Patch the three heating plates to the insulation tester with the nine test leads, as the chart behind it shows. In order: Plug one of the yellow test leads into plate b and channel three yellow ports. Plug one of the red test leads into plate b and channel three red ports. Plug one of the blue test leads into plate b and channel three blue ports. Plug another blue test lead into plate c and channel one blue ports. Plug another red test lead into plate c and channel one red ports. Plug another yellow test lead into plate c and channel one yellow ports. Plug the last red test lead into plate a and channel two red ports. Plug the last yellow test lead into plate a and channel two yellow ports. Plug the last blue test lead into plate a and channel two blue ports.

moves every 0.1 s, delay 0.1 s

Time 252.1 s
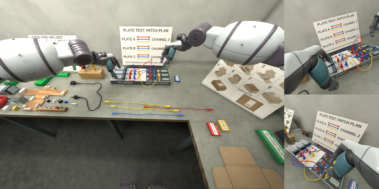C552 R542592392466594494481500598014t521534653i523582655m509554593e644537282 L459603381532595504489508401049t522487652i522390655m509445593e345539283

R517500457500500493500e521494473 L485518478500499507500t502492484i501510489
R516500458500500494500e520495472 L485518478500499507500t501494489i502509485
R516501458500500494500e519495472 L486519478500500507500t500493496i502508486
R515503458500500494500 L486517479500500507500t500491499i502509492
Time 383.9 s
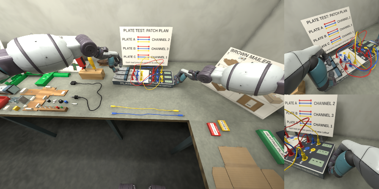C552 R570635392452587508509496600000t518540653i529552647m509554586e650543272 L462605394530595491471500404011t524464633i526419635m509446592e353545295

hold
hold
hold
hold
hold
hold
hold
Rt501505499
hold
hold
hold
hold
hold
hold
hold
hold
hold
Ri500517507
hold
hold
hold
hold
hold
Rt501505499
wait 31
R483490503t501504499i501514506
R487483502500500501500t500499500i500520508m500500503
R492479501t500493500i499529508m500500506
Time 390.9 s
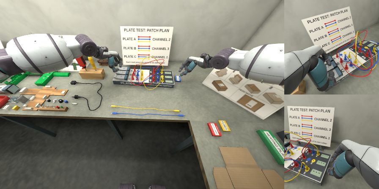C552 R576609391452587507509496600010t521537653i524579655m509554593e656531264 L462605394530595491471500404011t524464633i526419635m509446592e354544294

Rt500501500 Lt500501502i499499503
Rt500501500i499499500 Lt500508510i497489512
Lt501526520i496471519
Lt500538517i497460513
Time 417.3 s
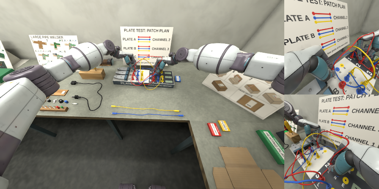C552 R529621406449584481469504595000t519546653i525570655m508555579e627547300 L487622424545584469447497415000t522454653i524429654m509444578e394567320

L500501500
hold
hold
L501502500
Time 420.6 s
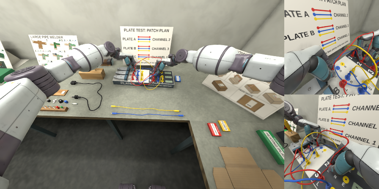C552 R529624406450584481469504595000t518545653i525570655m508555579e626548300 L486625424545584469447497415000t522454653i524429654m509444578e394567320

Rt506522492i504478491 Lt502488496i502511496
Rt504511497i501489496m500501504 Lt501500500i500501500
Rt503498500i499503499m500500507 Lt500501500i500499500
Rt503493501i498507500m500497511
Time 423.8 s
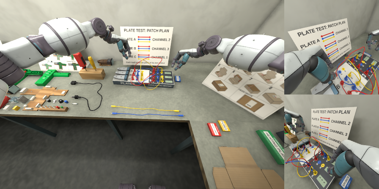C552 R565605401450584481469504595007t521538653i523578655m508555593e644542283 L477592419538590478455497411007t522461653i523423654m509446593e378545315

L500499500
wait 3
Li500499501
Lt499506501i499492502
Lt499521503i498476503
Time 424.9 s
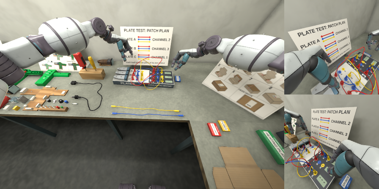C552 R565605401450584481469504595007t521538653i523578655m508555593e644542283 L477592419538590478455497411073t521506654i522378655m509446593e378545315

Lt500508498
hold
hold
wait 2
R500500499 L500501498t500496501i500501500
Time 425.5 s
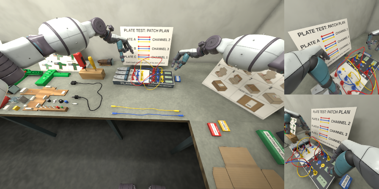C552 R565605401450584481469504595007t521538653i523578655m508555593e644542283 L477592419538590478455497411084t521514652i522372653m509446593e378545315

R501502491500500498500t500497500i500504500 L497505489501499502500t500491501i500504501
R503505480501501496500t500495500i499505500 L493510478502497504500t500489501i500506501
R504506470502502494500 L488514467502496505500t500489501i500506500
R505506464502503493500e519485475 L487516461503495506500t500490500i500506499
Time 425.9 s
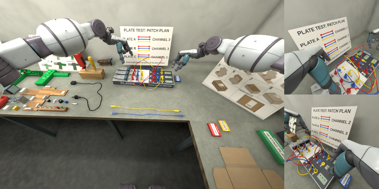C552 R566606396452586482470504595013t521535653i523581655m508555593e648540277 L475595413535592480458497410069t522503653i522383656m509446593e371545309

R505507462502503492500i500501500e518483475 L487517459503495506500t500489500i500503498
R505508463502502492500e517485475 L487518459503495506500t500489500i500502498
R506510462501502492500e516489475 L486520459502496507500t500490496i499503499e475496475
R506509463501502492500 L487519460503496507500t501490489i499507500e478497476
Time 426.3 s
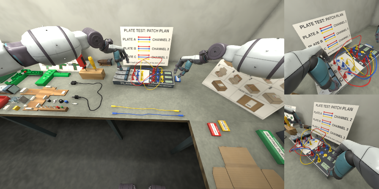C552 R568610380463592486475504597015t521534653i523582655m508555593e655534267 L468603395528595488465498406050t522488653i522389655m509446593e359543299

R505508462502503492500 L487517460503495507500t502490484i500510495e479498476
R505510461502503491500 L487520458502495506500t502493486i501510490e480502476
R505509462501502491500 L487519459502495506500t501493490i502509485
R505507463501502492500 L487518460503496507500t501492495i503508485
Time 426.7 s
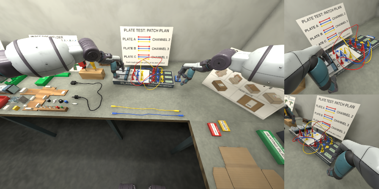C552 R570613367472595490480504598015t521533653i523582655m508555593e660532256 L463610381521598493471500404033t524477636i522402647m509446593e350543290

R505509462501503492500 L487520460503496507500t500491498i502509491
R505510462502503491500 L487520459503495507500t500495500i502509497
R505509462502502491500e508502478 L488519459502495507500t500495500e488504481
R505509462501502492500 L487519459502495507500i501505500e488502481
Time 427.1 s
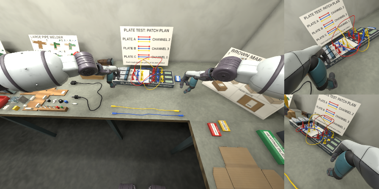C552 R572617352483598494484504599015t521533653i523582655m508555593e664534246 L457618365512599500478502403018t524469633i525413636m509446593e344546281

R505508463501503492500 L487519460503495507500t500499500i500505500
R504510463501503492500 L487520459503495507500
R504508466502502492500 L488519461502496506500t500499500
R504508470501502493500 L489517465502496506500t500502500
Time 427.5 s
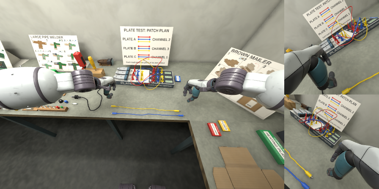C552 R575621337493600496488503599015t521533653i523582655m508555593e666536237 L451625349504600505484505401014t524467633i526419636m509446593e340549273

R503506475501501494500 L491514471502497505500t500498499i501504498m500500498
R503505481500501495500 L493511478501497504500t500499500i500500499m499500500
R502503489 L496507488t500499500i500501500
R500502496 Lt500499500i500498501m500500501
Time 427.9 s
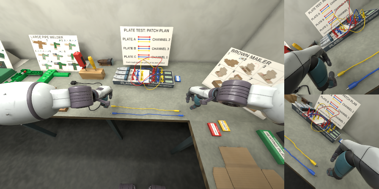C552 R576623327501600498491502600015t521533653i523582655m508555593e667538233 L447630339498600508488507401011t524465633i526421634m508446592e338552269

L500501500500500501500
Li500499500
hold
hold
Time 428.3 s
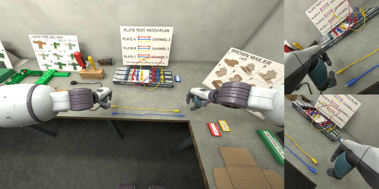C552 R576623327501600497491503600015t521533653i523582655m508555593e667538233 L447631338497600508489507401011t524464633i526419635m509446593e338552269

L505510499e503502507
L509521499500501500500e507507512
L510527498
L508525499
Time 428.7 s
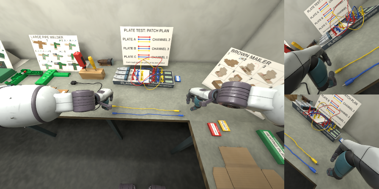C552 R576623327501600497491503600015t521533653i523582655m508555593e667538234 L449636338497600508488507401011t524464633i526419635m509446593e340554273

L505521499
L502516499
L500509499
hold
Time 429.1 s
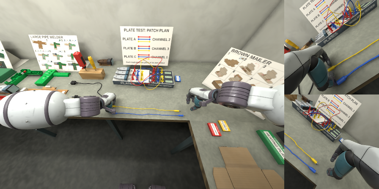C552 R576623327501600497490503600015t521533653i523582655m508555593e667538234 L451643337497600507488507401011t524464632i526419635m509446593e342558274

Lt500500501
Lt500501502
hold
hold
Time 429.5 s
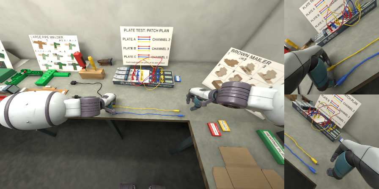C552 R576623327501600497491503600015t521533653i523582655m508555593e667538234 L451643337497600507488507401010t524464632i526419635m509446593e342558274

Li500501501
Lt500497501i500504500
Li500505500
Li500505500
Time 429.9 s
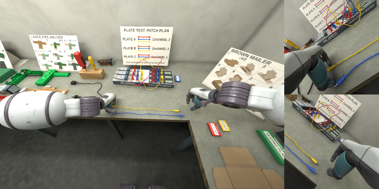C552 R576623327501600497491503600015t521533653i523582655m508555593e667538234 L451643337497600507488507401008t524463633i526422635m509446593e342558274

Li501505500
Lt501498501i501505501
Lt500497501i500505501
Li500505500
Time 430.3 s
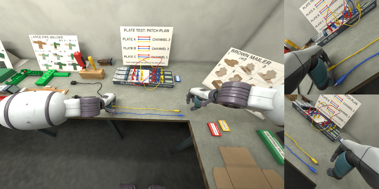C552 R576623327501600497491503600015t521533653i523582655m508555593e667538234 L451643338497600508488507401002t524460633i527428635m509446593e342558274

Lt500496500i500505500
Lt500501500i500501500
Lt501497498i501503498m500500499
Lt502491496i502508496m500500496
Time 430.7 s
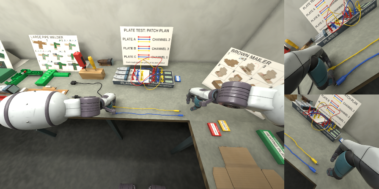C552 R576623327501600497491503600015t521533653i523582655m508555593e667538234 L451643338497600508488507401000t524459633i527431635m509446593e342558274

Lt502487495i502512494
Lm500500496
Lt502488495m500500496
Lm500500496
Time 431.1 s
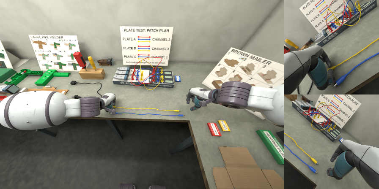C552 R576623327501600497491503600015t521533653i523582655m508555593e667538234 L451643337497600508488507401000t524457632i528432634m509446588e342558274

Lm500500496
hold
L500497500m500500496
R500501501 L500482501
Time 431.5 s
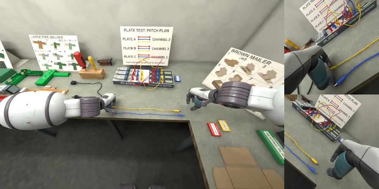C552 R576623327501600497491503600015t521533653i523582655m508555593e667538234 L451643337497600508488507401000t524457632i528432634m509446583e342558274

L505467501m500500497e499486503
R500501500 L516457501i502512493m500499498e505484514
R500502500 L527455502e513487526
L535456503e519490534
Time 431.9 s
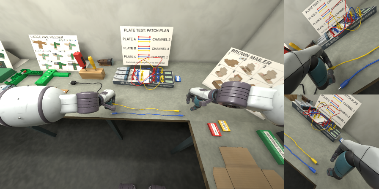C552 R576624327501600497491503600015t521533653i523582655m508555593e667538234 L456628338497600508488508401000t524456632i527432635m509445579e344552279

R500502501 L537457504e524490538
R500502501 L538458504e527489540
L538457504e528487540
R500501501 L538457503e532484540
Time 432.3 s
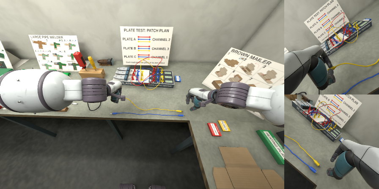C552 R576624327501600497491503600015t521533653i523582655m508555593e667538234 L469613338497600508488507401000t524456632i527432635m509445579e354548293

L539457502e533483539
R500501500 L539457503e536481538
R500502500 L538457504e538479536
Re500498502 L538457503e538477533
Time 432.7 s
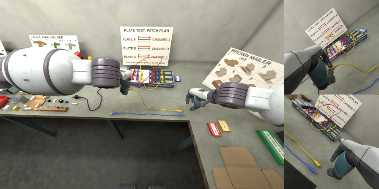C552 R576625327501600497491503600015t521533653i523582655m508555593e667538235 L486594339497600508488507401000t524456632i527432635m509445579e368541308

R500501501 L538458502e540477531
R500501501 L538457503e539474528
R500503500 L538459503e540476526
L538457503e541474523
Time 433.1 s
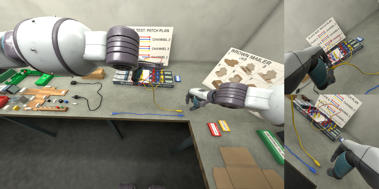C552 R576626328501600497490503600015t521533653i523582655m508555593e667538235 L499579340497600508488507401000t524456632i527432635m509445579e384531319

R500502500 L537461502e539475520
L534464501e538475516
R499502500 L531472499e534480513
Re500500501 L528476498e531483510
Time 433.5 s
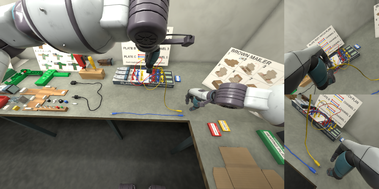C552 R576626328501600497490503600015t521533653i523582655m508555593e666537236 L514564340496600507488507401000t524456632i527432635m509445579e399522326

R499501501e500501501 L525479499e525472506
L519486498e518470501
R500499501 L515481499
L511486498
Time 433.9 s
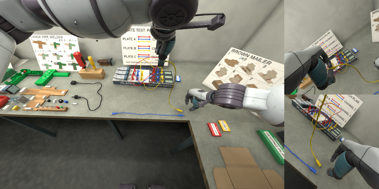C552 R575626328501600497490503600015t521533653i523583655m508555593e666538236 L523555339496600508488507401000t524456632i527432635m509445579e408510326

L507489500500500499500
L503496500
R500501501
L500500500
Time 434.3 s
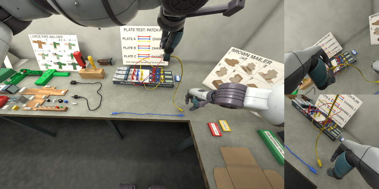C552 R575626328501600497490503600015t521533653i523583655m508555593e667537236 L526551338497600507488507401000t524456632i527432635m509445579e410509327

hold
hold
hold
hold
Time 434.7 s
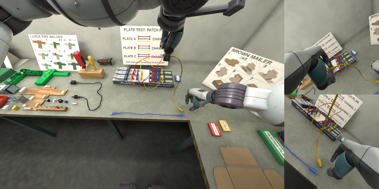C552 R576626328501600497490503600015t521533653i523583655m508555593e667537236 L526551338497600507488507401000t524456632i527432635m509445579e410509327

hold
hold
R497502499499506498500 L500498500
R493505498499512497500e493497524 L500496500
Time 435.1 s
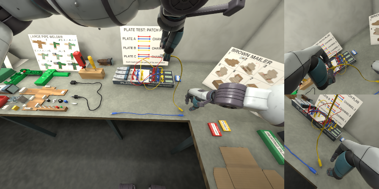C552 R576626328501600497491503600015t521533653i523583655m508555593e666538237 L526551338497600507488507401000t524456632i527432635m509445579e410509327

R490508497498516495500 L500495500
R489508498497517495500 L499496501
R488510497497517494500 L499498500
R487508498497516495500 L500495501
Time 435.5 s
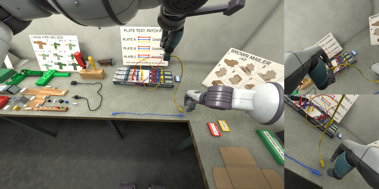C552 R572630327505600493513506599015t521533653i523583655m508555593e662539252 L526551339497600507488507401000t524456632i527432635m509445579e410509327

R485510500498511496500 L501495500
R485510501499506497500 L500496500
R489507502
L500499500
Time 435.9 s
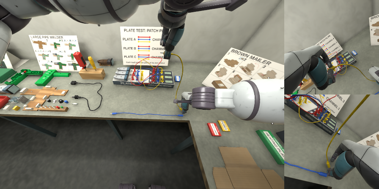C552 R566634327509599490527507596015t521533653i523583655m508555593e656541264 L525549339497600507488507401000t524456632i528432635m509445579e410508326

hold
R501500499
hold
Lt503489496m500499499
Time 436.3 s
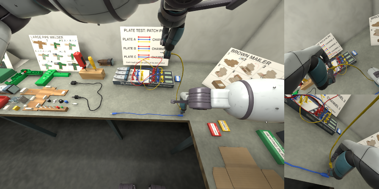C552 R566634327509599490527507596015t521533653i523583655m508555593e656542264 L526549339497600507488507401000t524456632i528432635m509445579e410508327

hold
L499501501
hold
hold
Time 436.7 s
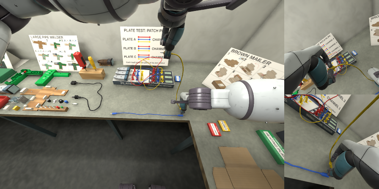C552 R566634327509599490527507596015t521533653i523583655m508555593e656542264 L525549339497600507488507401000t524456632i528432635m509444578e410508327

hold
hold
R499501501t500504500i500496500
R499502502t500505500i501494500
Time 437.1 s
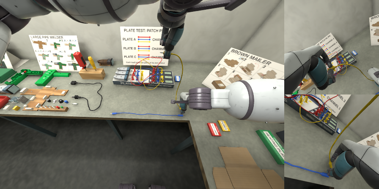C552 R566634327509599490527507596015t521534653i523582655m508555593e656542264 L525549339497600507488507401000t524456632i528432635m509444578e410508327

Rt500505500i501494500
R500501501t500505500i501494500
Rt500504500i500494500e499497502
Rt500504500i501494500
